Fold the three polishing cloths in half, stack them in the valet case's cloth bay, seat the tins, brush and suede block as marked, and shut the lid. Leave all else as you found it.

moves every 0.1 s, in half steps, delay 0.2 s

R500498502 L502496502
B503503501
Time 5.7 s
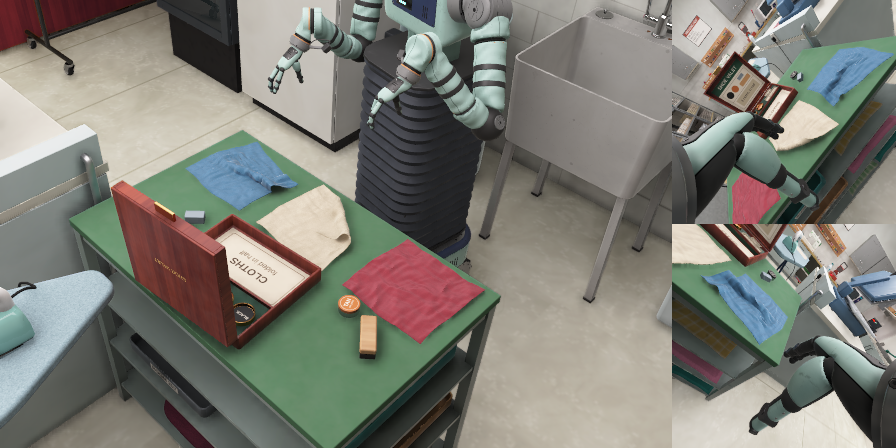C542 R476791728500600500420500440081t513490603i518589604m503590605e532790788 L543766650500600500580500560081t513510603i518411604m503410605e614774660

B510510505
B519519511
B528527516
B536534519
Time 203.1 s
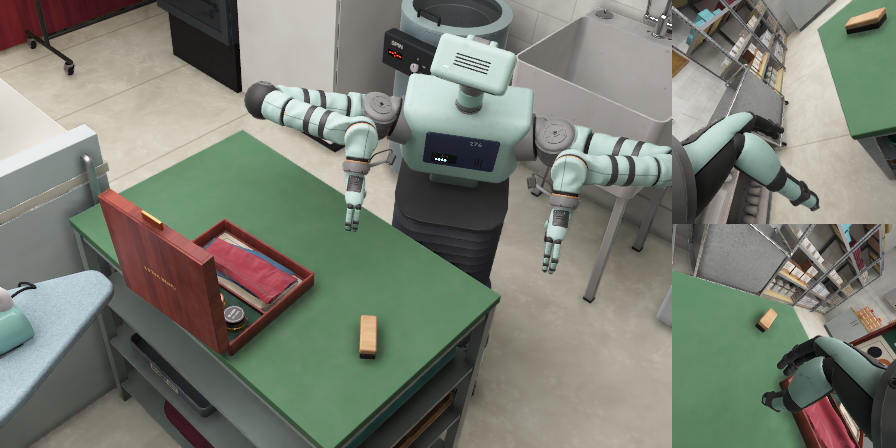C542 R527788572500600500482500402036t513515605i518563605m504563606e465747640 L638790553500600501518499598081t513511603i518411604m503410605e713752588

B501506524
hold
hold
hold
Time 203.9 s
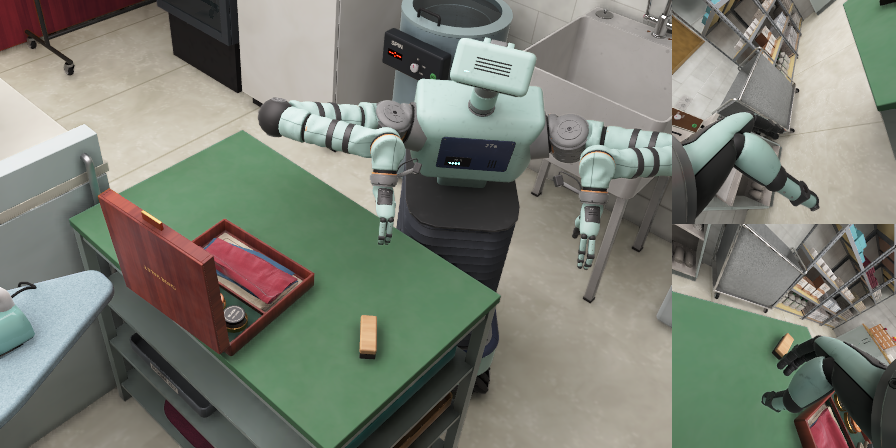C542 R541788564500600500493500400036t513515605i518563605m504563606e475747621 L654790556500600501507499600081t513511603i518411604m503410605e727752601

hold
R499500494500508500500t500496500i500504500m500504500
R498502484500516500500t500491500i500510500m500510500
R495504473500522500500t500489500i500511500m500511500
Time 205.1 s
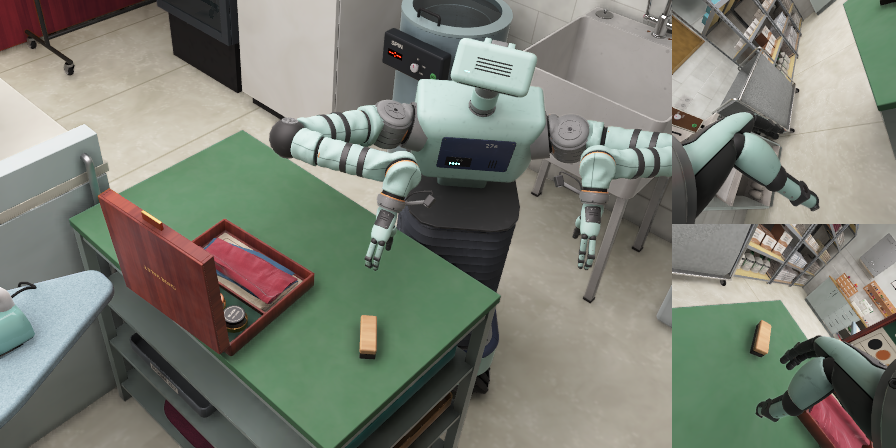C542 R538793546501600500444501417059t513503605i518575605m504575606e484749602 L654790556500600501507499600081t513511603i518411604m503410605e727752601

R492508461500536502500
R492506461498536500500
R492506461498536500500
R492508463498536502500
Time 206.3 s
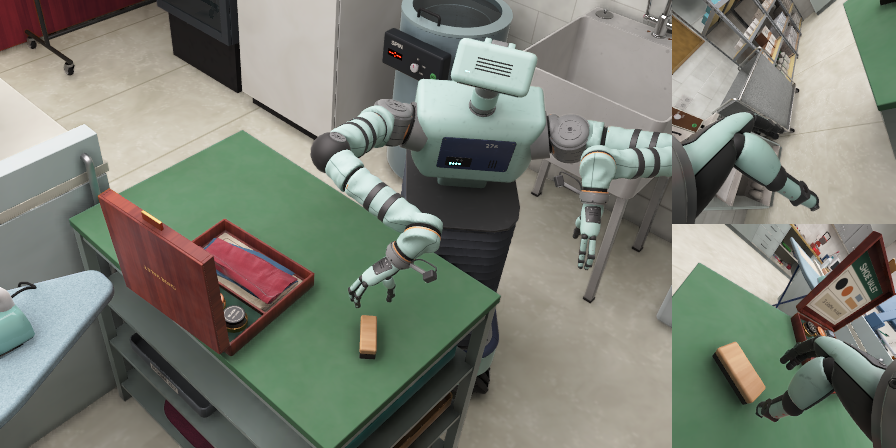C542 R533800521500600501401500484059t513503605i518575605m504575606e507743582 L654790556500600501507499600081t513511603i518411604m503410605e728752601

R495510473498524500500e551502478
R496518479498514500500e530522481
R496522485
R495516491
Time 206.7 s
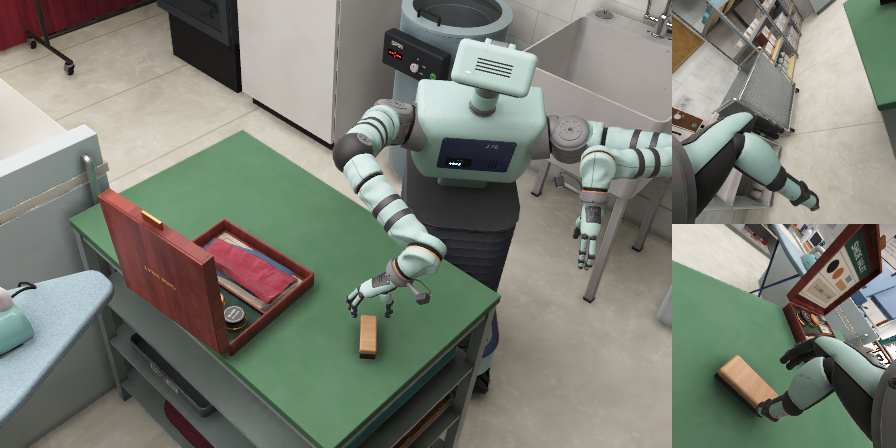C542 R532803514500600501400500505059t513503605i518575605m504575606e519739577 L654790556500600501508499600081t513511603i518411604m503410605e728752601

hold
hold
hold
hold
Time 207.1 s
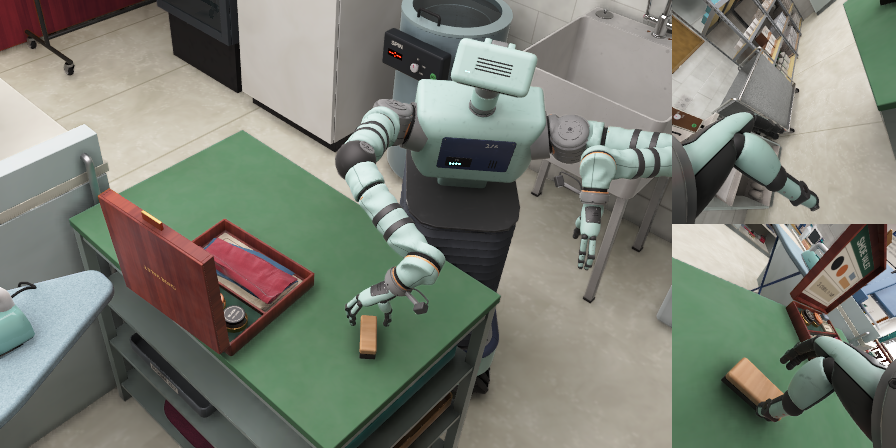C542 R531806512500600500400500506059t513503605i518575605m504575606e521743575 L654790556500600501508499600081t513511603i518411604m503410605e728752601

hold
hold
hold
R498496504
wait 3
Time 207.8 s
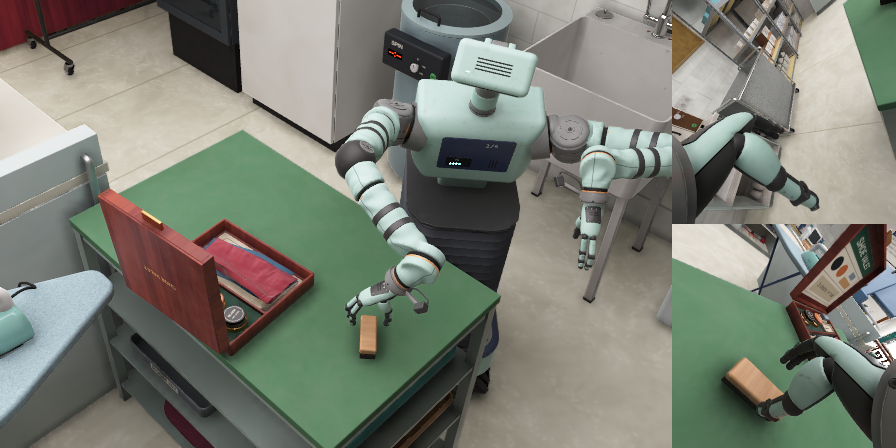C542 R531806512500600500400500506059t513503605i518575605m504575606e521743575 L654790556500600501508499600081t513511603i518411604m503410605e728752601

R498512500t500504500i500496500m500495500
R496526500
R496534500t500504500i500496500
R498536500t500503500m500499500
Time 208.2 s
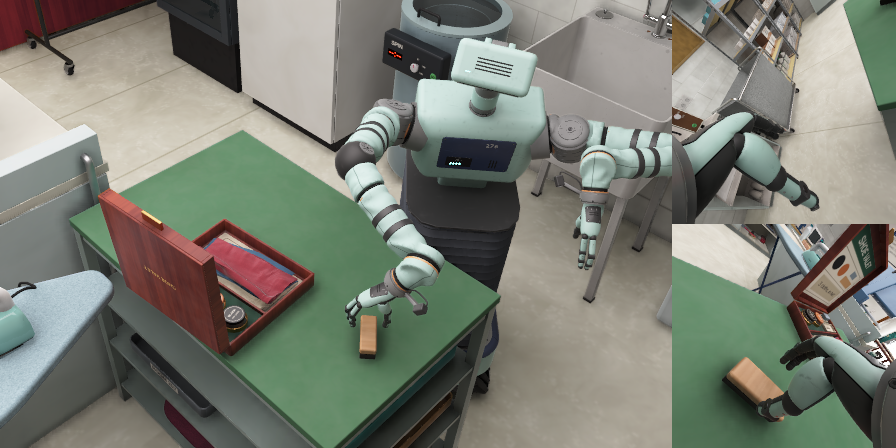C542 R531808512500600500400500506055t513505605i518573605m504573606e521744575 L654790556500600501508499600081t513511603i518411604m503410605e728752601

R500532502t500508500i500495500m500497500
R500524502t500501500i500499500m500499500
R498512502i500501500
R498502504m500501500
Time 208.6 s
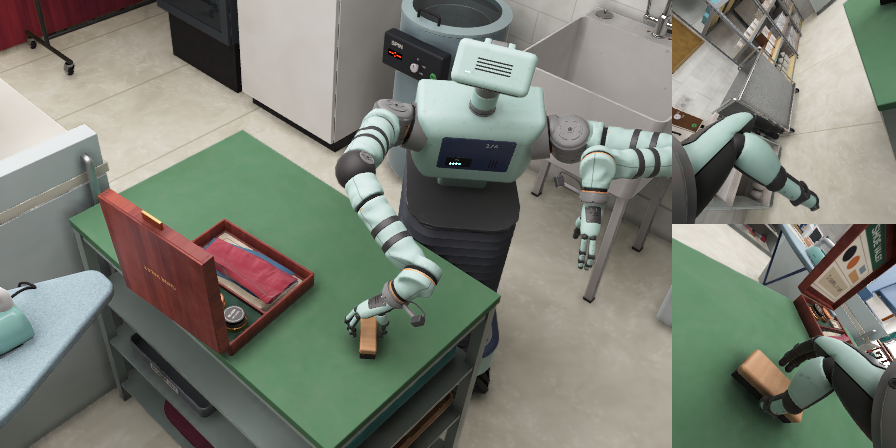C542 R530816511500600500400500506046t513511605i518568605m504569606e521748574 L654790556500600501508499600081t513511603i518411604m503410605e728752601

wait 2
Rt500502500i500497500m500497500
Rt500505500i500495500m500495500
Rm500495500
Rt500504500i500495500m500494500
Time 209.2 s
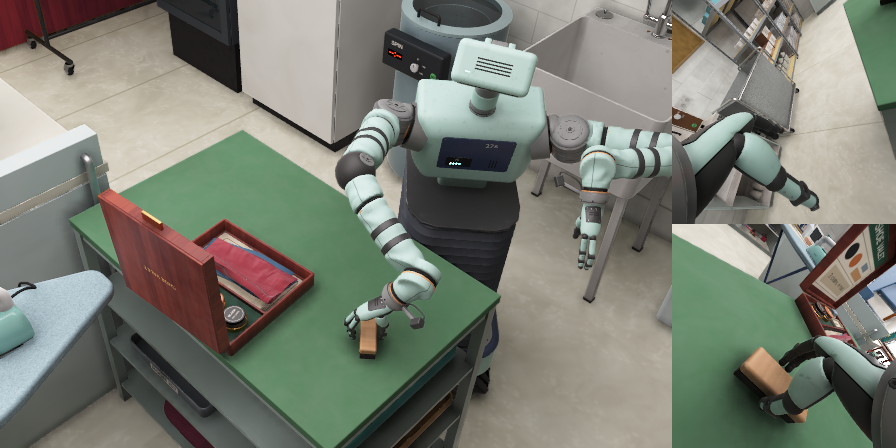C542 R530817511500600500400500506048t513509605i518569605m504569606e521749574 L654790556500600501508499600081t513511603i518411604m503410605e728752601

Rt500504500i500495500m500494500
Rt500504500i500495500m500494500
Rt500501500i500494500m500499500
Ri500499500m500499500
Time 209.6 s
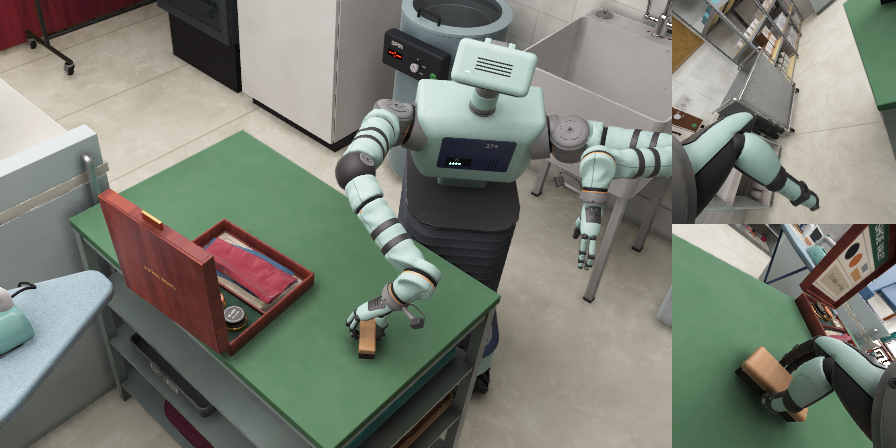C542 R530817511500600500400500506035t513514605i518562606m504562606e521749574 L654790556500600501508499600081t513511603i518411604m503410605e728752601

Rt500508499i500496499m500497499
Rt501515497i500493498m500495498
Rt501518496i500490498m500494498
Rm500494498
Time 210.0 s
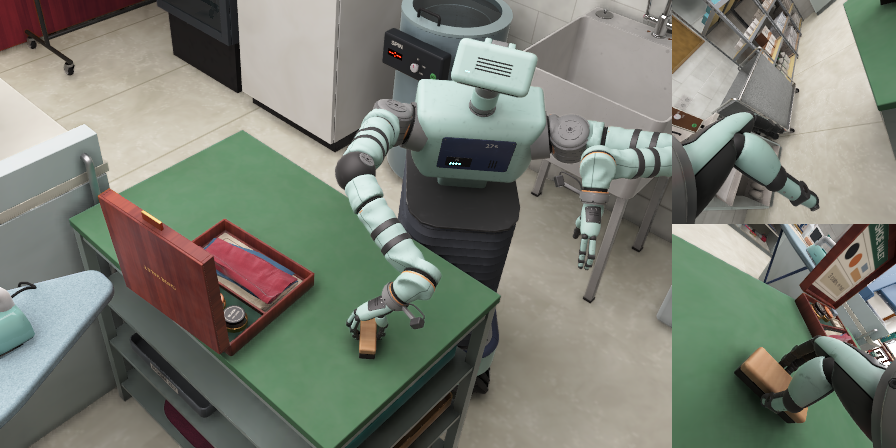C542 R530817511500600500400500506034t513514605i518560605m504561606e521749574 L654790556500600501508499600081t513511603i518411604m503410605e728752601

Rt501517496i499489497m500492498
hold
hold
R500476502
